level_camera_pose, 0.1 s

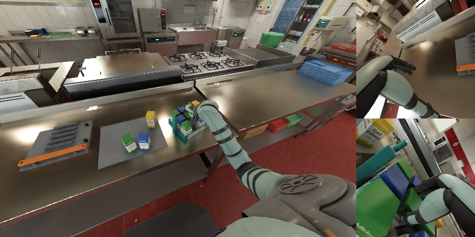R 74 469 494, 2 95 31, -57 -24 78, 39, tips 13 17 106, 20 69 107, 3 69 109. L -612 234 90, 0 100 0, 88 0 -47, 81, tips 13 10 103, 18 -89 104, 3 -90 105. Base. Head -22 41. Camera 569, 2 71 71, 100 -3 0
R519617374502595531443476578039t500500500i500500500m500500500 L347558272500600500588500453081t500500500i500500500m500500500 B500500500 E500500

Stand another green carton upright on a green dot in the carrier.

R519617374503595531443476579037t499493499i500499500m500499500 E501500
